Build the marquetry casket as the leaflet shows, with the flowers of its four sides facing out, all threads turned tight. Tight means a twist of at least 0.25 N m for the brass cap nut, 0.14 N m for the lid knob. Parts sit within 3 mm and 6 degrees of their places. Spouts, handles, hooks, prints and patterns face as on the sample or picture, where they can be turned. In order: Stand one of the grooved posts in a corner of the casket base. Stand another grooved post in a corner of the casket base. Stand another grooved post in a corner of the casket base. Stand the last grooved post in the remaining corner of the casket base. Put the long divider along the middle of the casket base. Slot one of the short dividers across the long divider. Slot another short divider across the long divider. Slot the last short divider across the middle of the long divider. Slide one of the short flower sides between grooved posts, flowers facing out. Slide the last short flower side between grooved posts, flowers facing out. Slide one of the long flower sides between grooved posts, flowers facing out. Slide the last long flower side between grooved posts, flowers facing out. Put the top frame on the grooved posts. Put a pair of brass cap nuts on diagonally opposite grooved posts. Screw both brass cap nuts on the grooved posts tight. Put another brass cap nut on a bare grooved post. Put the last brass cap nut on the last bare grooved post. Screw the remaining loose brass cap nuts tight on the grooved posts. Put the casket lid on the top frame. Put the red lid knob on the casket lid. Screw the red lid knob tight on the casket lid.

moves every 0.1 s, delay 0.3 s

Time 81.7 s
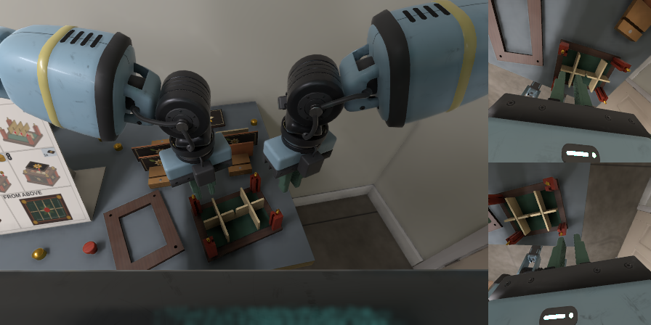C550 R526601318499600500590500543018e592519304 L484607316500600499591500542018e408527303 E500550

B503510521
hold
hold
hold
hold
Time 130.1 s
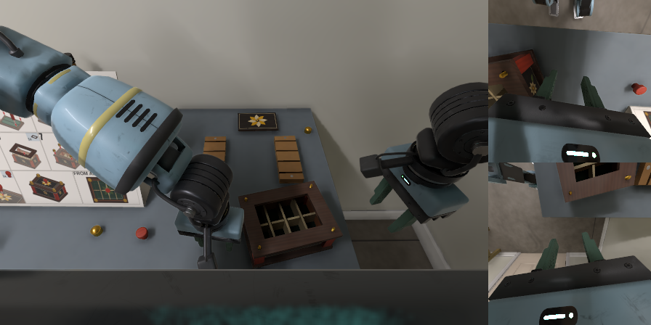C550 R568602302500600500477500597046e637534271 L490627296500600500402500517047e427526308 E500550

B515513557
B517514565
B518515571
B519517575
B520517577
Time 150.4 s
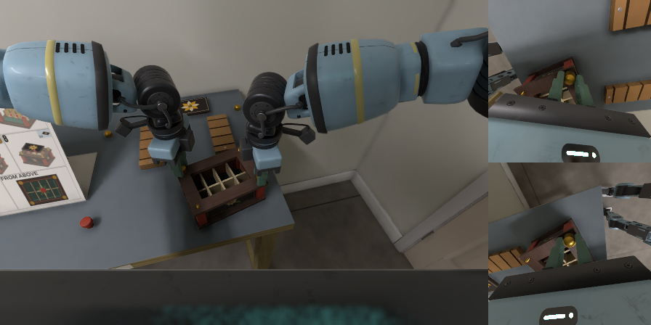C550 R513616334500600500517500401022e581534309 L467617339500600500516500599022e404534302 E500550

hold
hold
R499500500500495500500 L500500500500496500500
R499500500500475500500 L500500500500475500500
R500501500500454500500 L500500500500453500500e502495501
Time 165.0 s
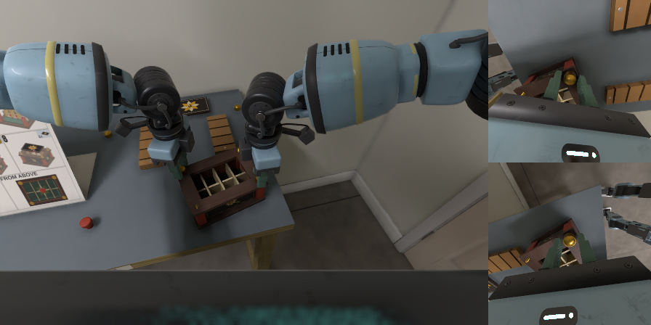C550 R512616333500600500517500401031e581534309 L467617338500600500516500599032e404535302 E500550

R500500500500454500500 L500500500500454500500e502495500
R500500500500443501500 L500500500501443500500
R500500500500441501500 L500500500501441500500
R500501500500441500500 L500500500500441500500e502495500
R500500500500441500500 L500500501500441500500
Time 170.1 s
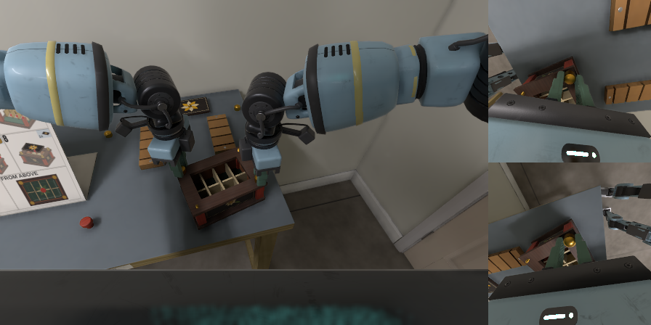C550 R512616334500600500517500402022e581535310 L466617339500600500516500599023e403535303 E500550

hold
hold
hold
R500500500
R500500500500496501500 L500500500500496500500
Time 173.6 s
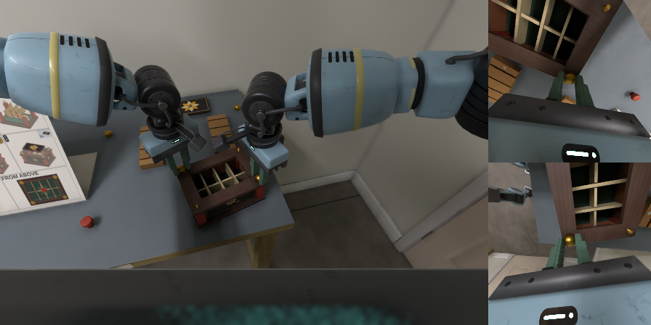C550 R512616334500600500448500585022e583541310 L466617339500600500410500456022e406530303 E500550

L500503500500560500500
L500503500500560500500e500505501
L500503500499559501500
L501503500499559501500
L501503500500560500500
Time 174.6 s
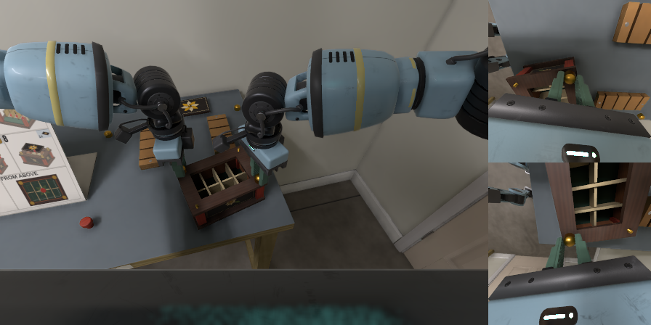C550 R512616334500600500453500588022e583541310 L467617339501600500510499599022e404534302 E500550

R501502502499560499500
R502502503497562498500e495496501
R501502501498561499500
R500502501499560499500
R500502501499560499500
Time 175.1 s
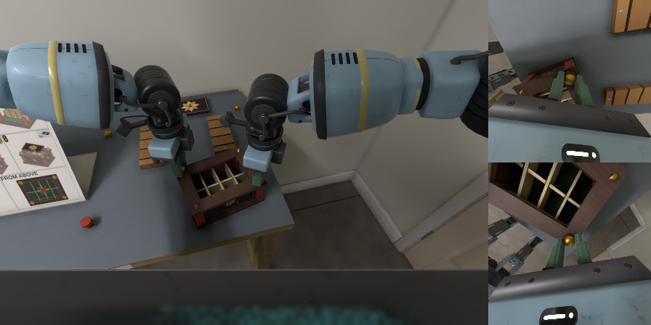C550 R512616334499600501553500585022e583540310 L466617339500600499514501599022e404535303 E500550

R500502501499560499500
R500502501500559499500e497495500
R500502501500559499500
R500502501500559500500
R500502501500560500500
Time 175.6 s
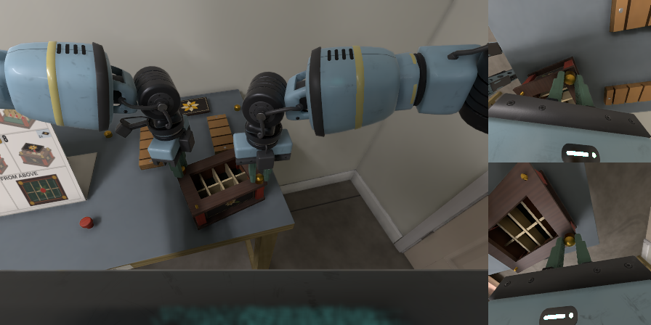C550 R512616334500600499600500490021e582538310 L466617339500600500515500599022e404535302 E500550

R500502501500560499500e497493500
R500502500500555499500
R500502500500535500500
R500501500500514500500
hold
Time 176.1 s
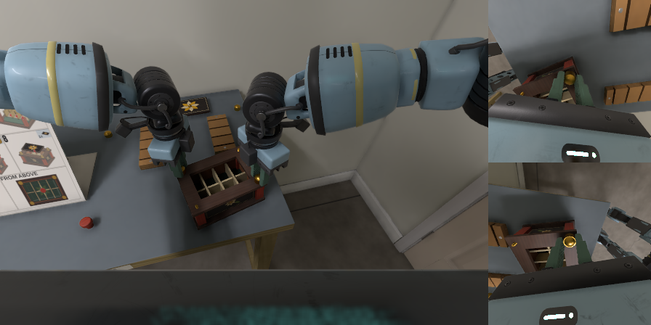C550 R512616333500600500538500407023e581535309 L466617339500600500515500599022e404534302 E500550

hold
R500501500500500500510 L501501500500500500510
R500501500500500500509
hold
hold
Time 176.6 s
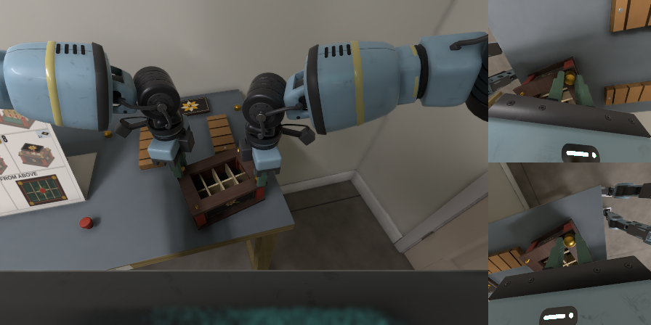C550 R512616333500600500517500401024e581535309 L466617338500600500516500599022e404534302 E500550

R500500500500497500500 L500500499500497500500
R500500500500478500500 L499500499500478500500
R500500500500455500500 L499500500500456500500
R500500500500443500500 L500500501500444500500e502495500
R500500500500441500500 L501499500501441500500
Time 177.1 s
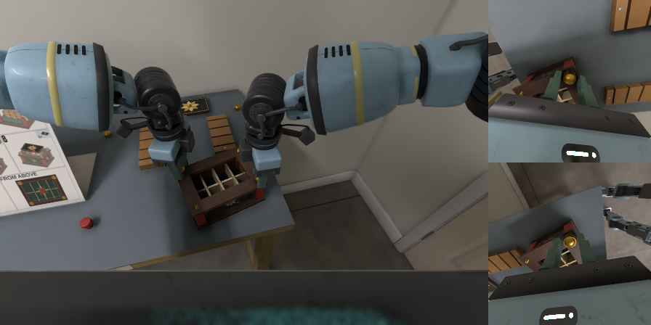C550 R512616333500600500523500403031e581535309 L467617338500600500510500599032e404534302 E500550

R500500500500441501500 L500499500501441500500
R500500500500441501500 L500500500500441500500
R500500500500441500500e500502500 L500500501500441500500e503494500
R500500500500441500500 L500500500501441500500
R500500500500441500500 L500499500501441500500
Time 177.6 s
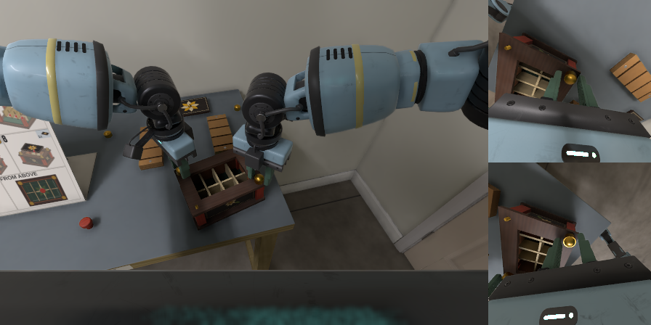C550 R512616333499600500596500471031e583538309 L466617338500600500419500559032e404532302 E500550

R500501500500441500500 L500500500500441500500e503494500
R499499501500441500500 L500500500500441500500
R500499500500441500500 L500499500500441500500
R500500499500441501500e501501500 L500500500500441500500e504492500
R500500500500441501500 L500499500501440500500
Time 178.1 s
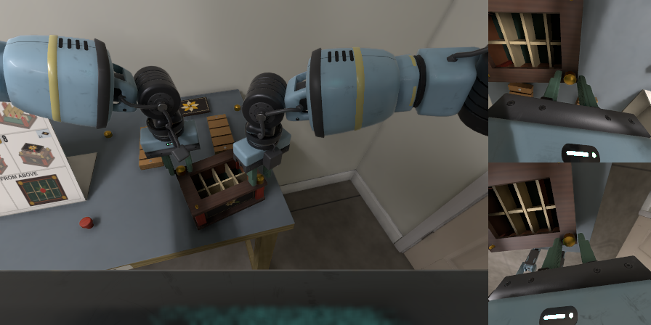C550 R512616334500600500570500572031e583540310 L466617339500600500411500455032e406529302 E500550

R500499500500441500500 L500499500501440500500
R500500500500443500488 L501500500500444499488
R500500500500463500500 L500501500500463500500
R500500500500486500500 L500500500
R500500500 L500500500500497500500
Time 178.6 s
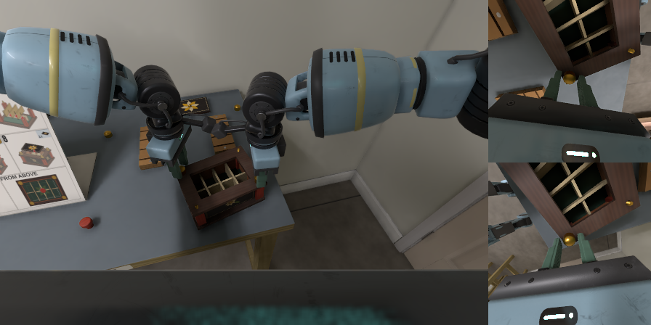C550 R512616333500600500468500595031e583541310 L466617338500600500500500400029e408525302 E500550

L500500500500502500500
L500501500500522500500
L500501500500545500500e497504500
L499502500499557500500
L499502500500559500500
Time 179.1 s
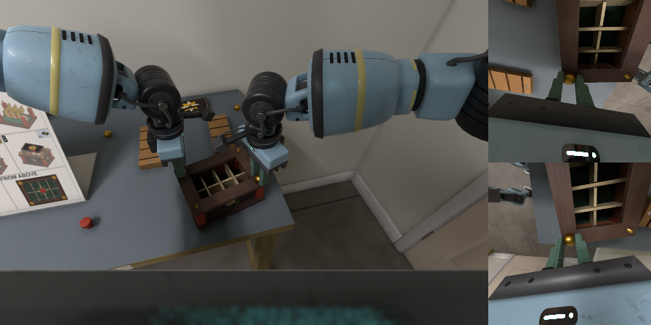C550 R512616333500600500448500585022e584542310 L467617338500600500517500401023e408525302 E500550

L500502500500560500500
L500502500500560501500e498506500
L500502500500560501500
L500501500500560500500
L500501500499559500500e497505500
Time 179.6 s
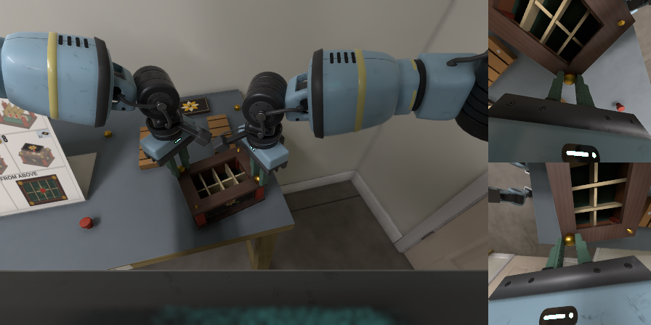C550 R512616333500600500448500585022e584542310 L467617338500600500423500436022e406529302 E500550

L500501500499559500500
L501501500500560500500
L501501500500560500500e499504500
L502501500499560500496
L503501499499560500500
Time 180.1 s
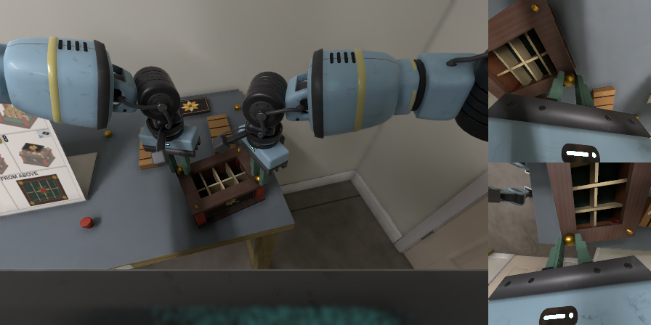C550 R512616333500600500448500585022e584542310 L466617339500600500408500539023e404532302 E500550

L503501499499560500500
R498500501500502501500 L503500498499558500500e499502501
R498500501500522501500 L502500498500538499500
R499501501500545500500e498497500 L501500498500515499500
R499502501500557500500
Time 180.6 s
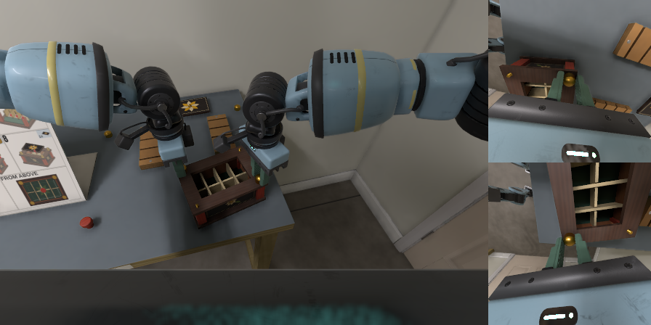C550 R513616333500600500448500585022e584542310 L466618339499600500492500600023e404535302 E500550

R499502501501560500500 L501500499
R500502500500561499500
R502502502498562498500e496496501
R501502502498562499500
R501501501499561499500
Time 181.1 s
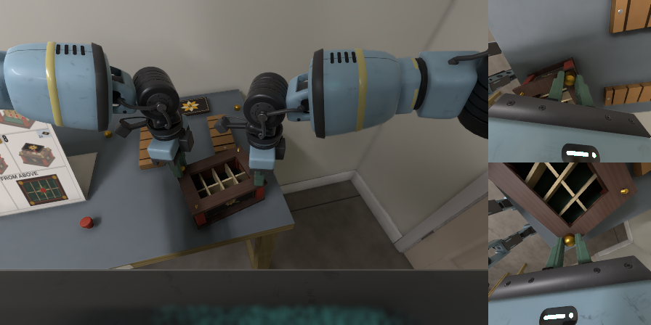C550 R512616333498600502529499596023e584541310 L466618339500600499514501599022e404535302 E500550

R500501500500560500500
R500501500500560500500e498495500
R500501500500560500500
R499501500500560500500
R499500500500560500500
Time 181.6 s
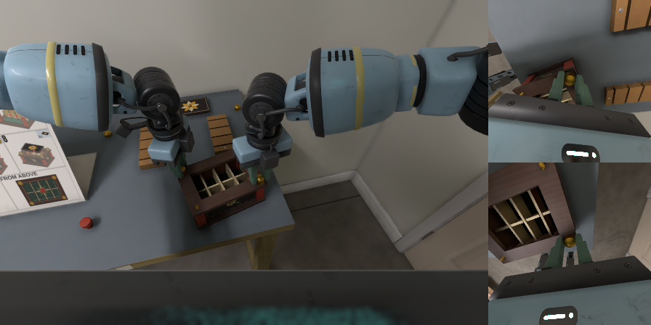C550 R512616333500600500599500515023e583539309 L466617338500600500515500599022e404535302 E500550

R499500500500560500500
R497500500500560500500e496493500
R497500500500557500500
R497500501501537500500
R498500501500515501500
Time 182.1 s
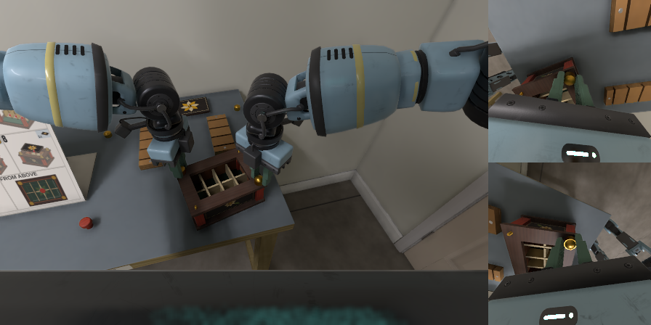C550 R513616333501600500558499419022e582536309 L466617338500600500515500599022e403535302 E500550

hold
hold
R499500502501500500510 L502500499500501500510
R499500502501500500509
R499500501
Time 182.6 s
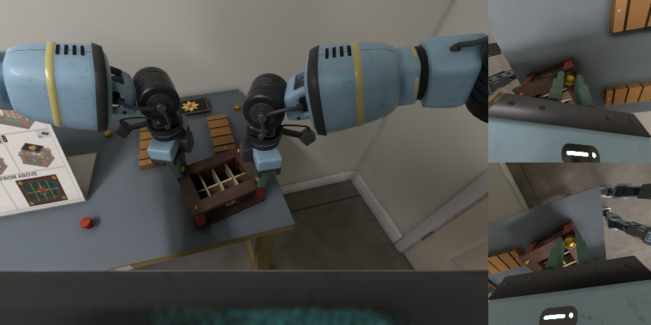C550 R513616333500600499517499402022e582535309 L466617338500600500515500599022e403535302 E500550

hold
R500500499500491500500 L499500500500491500500
R500499499500473500500 L499499500500473500500
R500499500500459500500 L500499500500459500500
R500499500500455500500 L500499501500454499500e502495500
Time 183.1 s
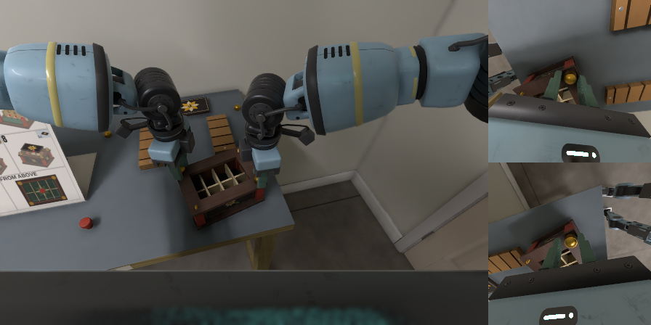C550 R512616333500600500519500402031e581535309 L467617338500600500515500599032e404534302 E500550

R500499500500454500500 L500499500500454499500
R500499500500454501500 L500498500501454500500
R500499500500463501481 L500499500500463500481
R500500500500481500500 L500500500500481500500
R500500500 L500500500
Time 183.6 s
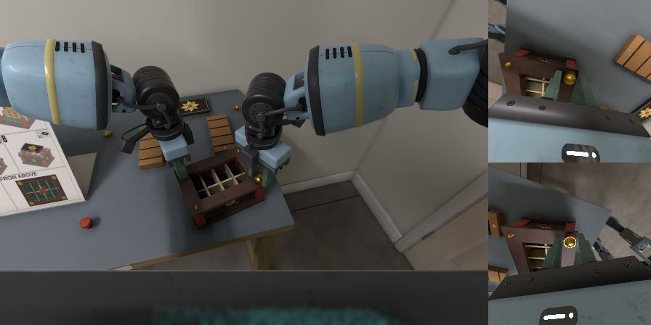C550 R512616333500600500581500442031e582537309 L466617338501600500442500582032e404532302 E500550

R500500500500499500500
hold
hold
L500500500500524500500
L500501500500544500500
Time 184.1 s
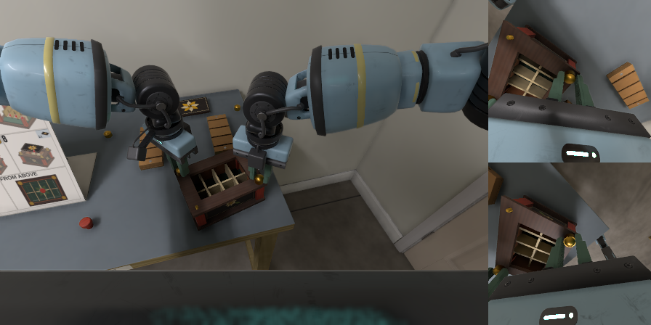C550 R512615333500600500593500464022e583538309 L466617338500600500424500564022e404532302 E500550

L500501500500534500500e501501500
hold
L500501500500504501500
hold
L500501500500504500500
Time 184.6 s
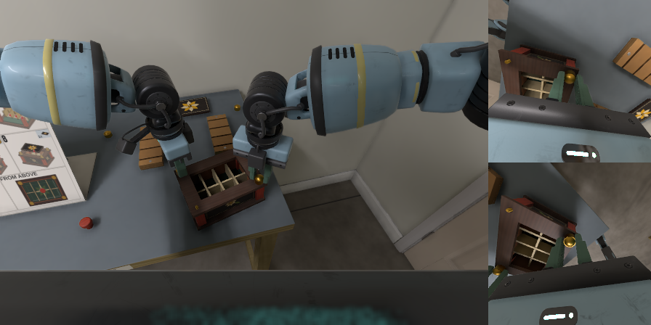C550 R512616334500600500593500464022e583538309 L466617339501600500456500590021e404533302 E500550

L500501500500518500500
L500501500500530500500
L500501500500524500500
hold
hold
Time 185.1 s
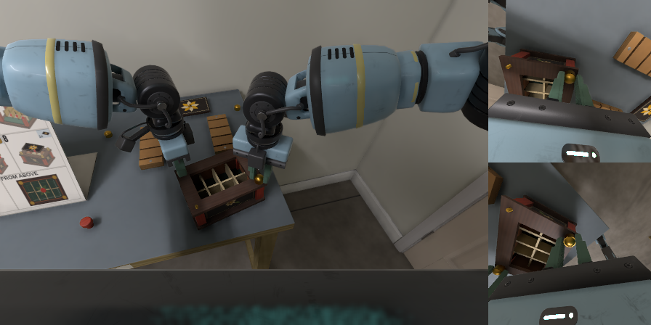C550 R512616334500600500593500464022e583538310 L466617339500600500471500596021e404534302 E500550

hold
R500500500500523500500
R500501500500544499500e497494500
R500501501500535499500
R499501501500515500500
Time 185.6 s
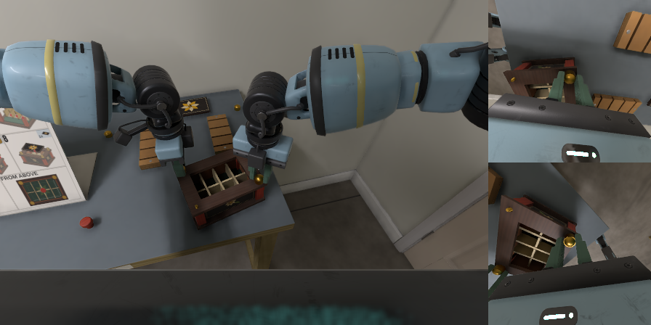C550 R512616334500600500592500461022e583538310 L466617339500600500484500599022e404534302 E500550

hold
hold
R498500501500518501500
R498500501500531501500
R498500501500524501500
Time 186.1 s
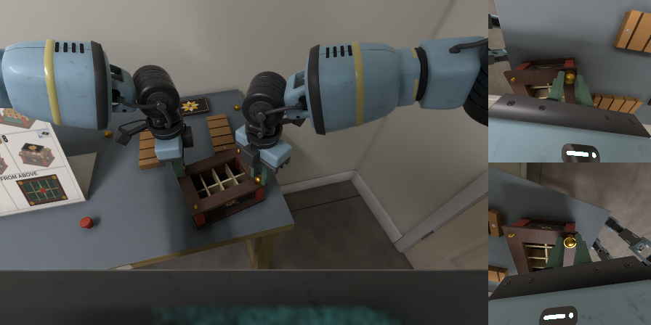C550 R513616333501600500570499429022e582536310 L466617339500600500485500599022e403534302 E500550

hold
R498500501501503500500
hold
R498500501500501501500
hold
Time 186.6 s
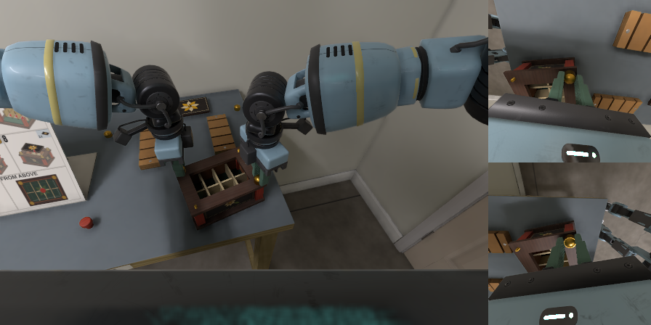C550 R513616333500600499547499412021e582536309 L466617339500600500485500599022e403534302 E500550

hold
R498500501500517501500
R498500501501531501500
R498500502501525500500
hold
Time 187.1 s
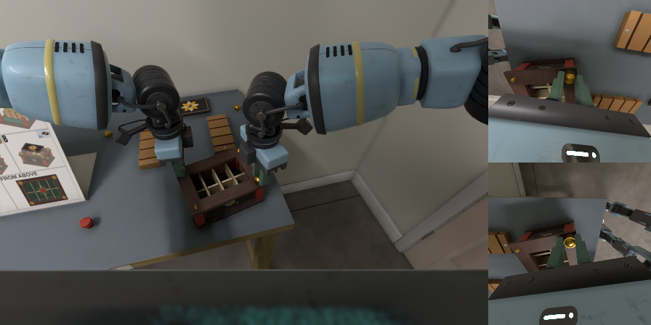C550 R513616333501600499544499410021e582536309 L466617339500600500485500599022e403534302 E500550

hold
hold
R498500502500503501514 L501500499500501500514
hold
hold
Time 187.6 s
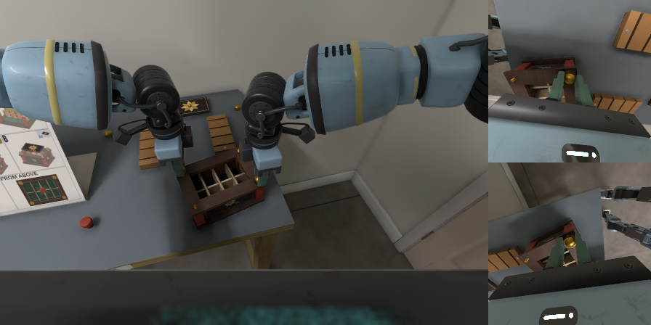C550 R513616333501600500520499402021e581535310 L466617339500600500485500599022e403534302 E500550

L500500500
hold
hold
R500496500 L500496500
R500488500 L500488500
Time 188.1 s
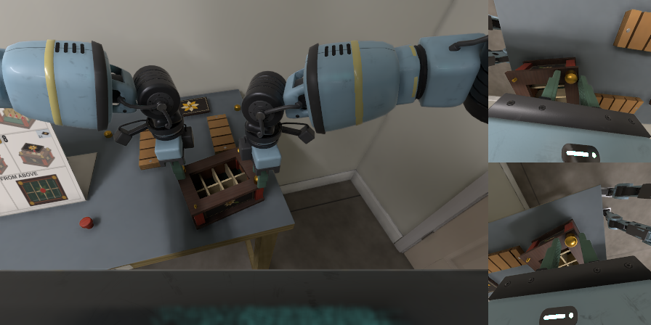C550 R512616334500600500518500402035e581535309 L467617338500600501486499599036e404534302 E500550

R500484500 L490484504500500500511
R500487500 L472486510500499500500
R500493500 L455493515
R499497500 L446498518499499499500e473501483
L444505519499499500500
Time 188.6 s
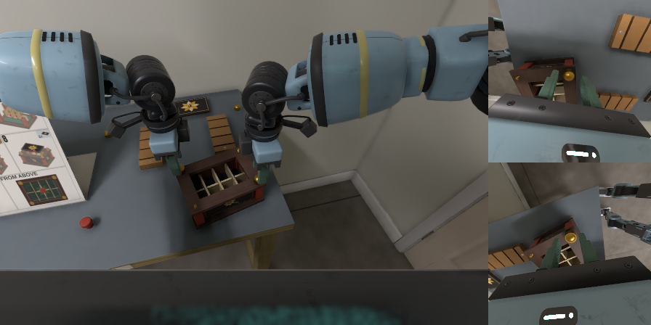C550 R512610334500600500517500402035e582533309 L461611341500600501486499599047e399532300 E500550

L446512519500498500500
L451521516
L458527514
L471524510500499501500
L486512505
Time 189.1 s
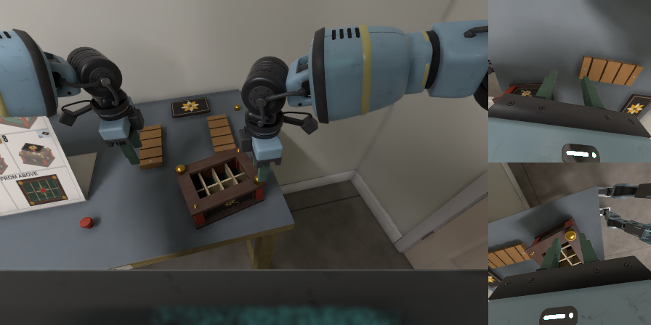C550 R512609333500600500517500402035e582532309 L433616350501600500483500599047e388536292 E500550

hold
R501500500 L501500500501500500500
hold
hold
B502499497
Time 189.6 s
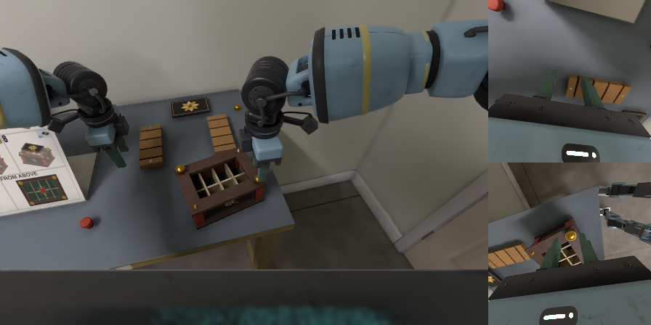C550 R512609334500600500517500402035e582532309 L425622353500600500482500598047e386540292 E500550

B505494489
B510487476
B515479464
B519473453
B522469445
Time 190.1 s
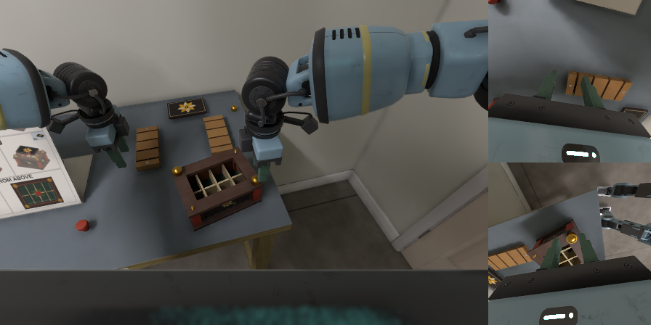C550 R513609334501600500517500402035e583532309 L426622353500600501482500598047e387540292 E500550

B524466440
B525465438
B524465438
B523467441
B521470447
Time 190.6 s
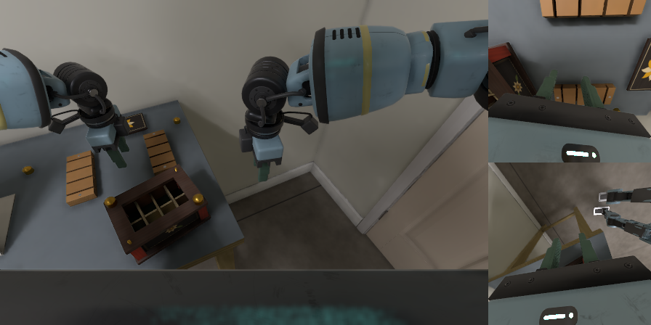C550 R512609334500600500517500402035e583532309 L425622353500600500482500598047e387540291 E500550

B518475456
B514481466
B509488478
B504495490
hold
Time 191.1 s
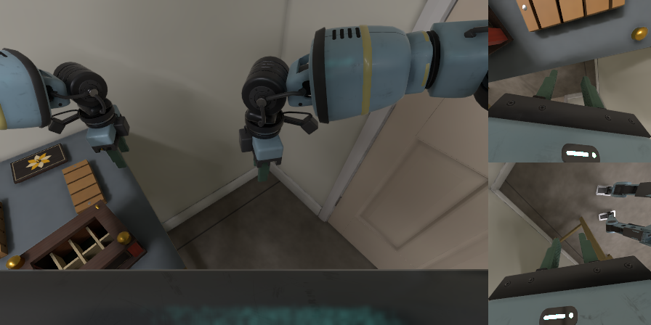C550 R512610333500600499517499402035e582532308 L425622353500600500482500598047e386540291 E500550

hold
hold
hold
hold
hold
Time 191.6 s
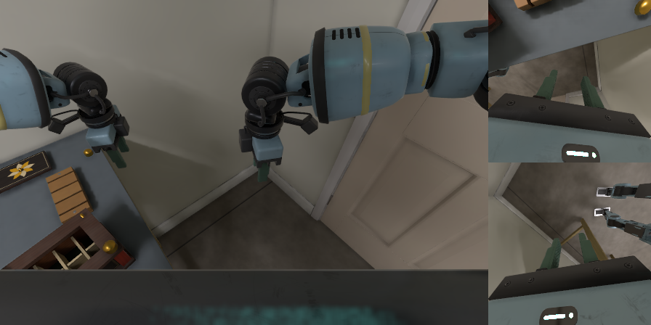C550 R512609334500600500517500402035e583532309 L425622353500600500482500598047e387540292 E500550

hold
L476503510
L452506520
L441508523500501500500
L442507523
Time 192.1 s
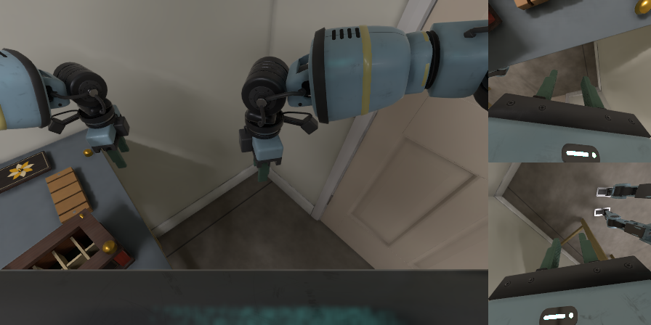C550 R512609334500600500517500402035e582532309 L422622355500600500483500598047e386541291 E500550

L446506522
L450506521500501500500
L463505516
L480502509
L493500504
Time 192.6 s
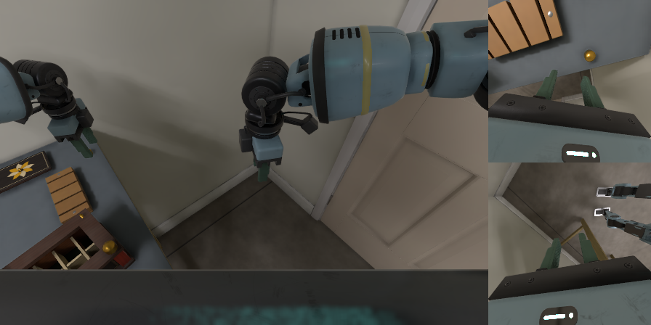C550 R512609334500600500517500402035e582532309 L392626367500600500484500599047e388549293 E500550

hold
hold
hold
L499509504
L499518507
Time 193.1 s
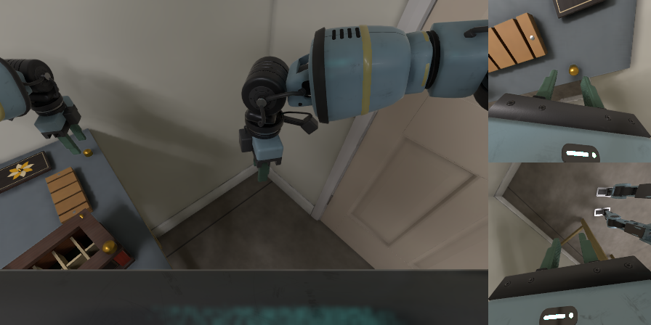C550 R512609334500600500517500402035e582532309 L386627370500600500484500599047e391551295 E500550

L500524506
L500523504
L500517501
L500510500
hold
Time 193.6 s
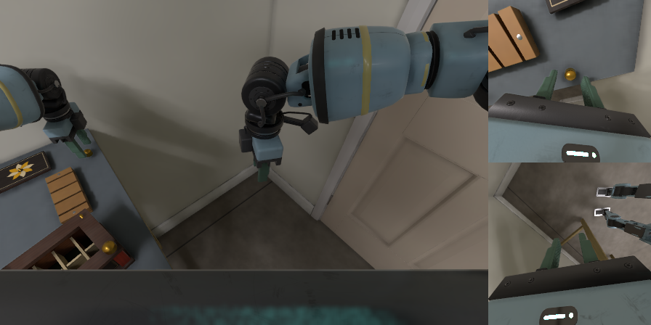C550 R512610333500600499517499402035e582532309 L386636372500600500484500599047e397558299 E500550

hold
hold
L500500500500500500460
L500500500500500500460
L500500500500500500460
L500500500500500500472
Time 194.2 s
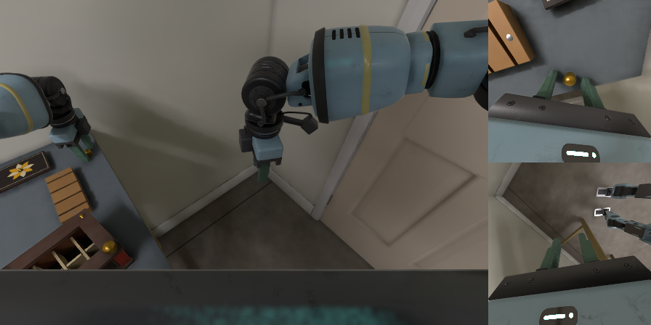C550 R512609334500600500517499402035e582532309 L386638372500600500484500599047e399560299 E500550

hold
hold
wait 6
R504508517500485500511 L500491499
R508515534500469500500 L500481499
R511519541500463500500 L502473496
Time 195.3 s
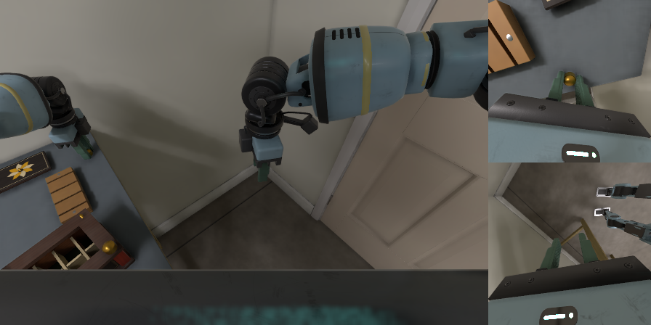C550 R512609334500600499517499402035e582532309 L386638372500600500484500599022e399560299 E500550

R511518540500463500500 L505470490e477471487
R509516535501467500500 L509472480e470469479
R507513530501471500500 L514477471e468474474
R507513529501473500500 L517479466
R508514533501470501500 L520477460
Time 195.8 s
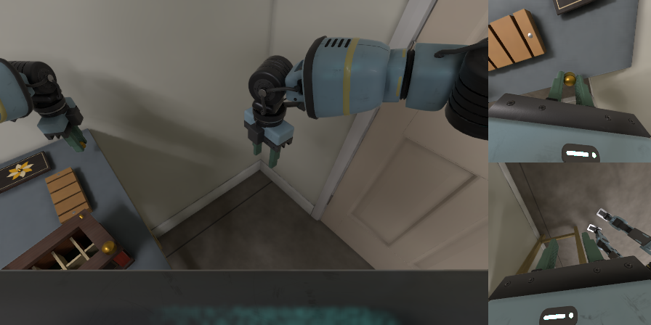C550 R517618352501600499571499429046e579543310 L388625367500600500484500599022e387547293 E500550

R509516535500468501500 L523475455
R506512525500476500500 L525473452
R503506513501487500500 L525473450
R501501505 L525472450
R500500501501498500500 L524474453
